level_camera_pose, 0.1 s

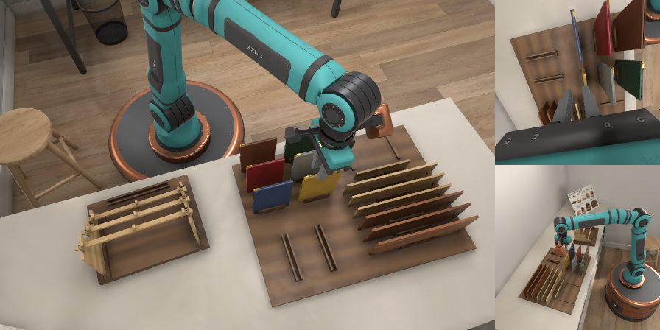R 151 722 408, -8 100 -3, -29 1 96, 20. Base. Camera 930, -1 86 50, 100 1 0
R538681352492600497471501596020 B500500500

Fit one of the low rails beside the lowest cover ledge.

R555685357496600499473500596020
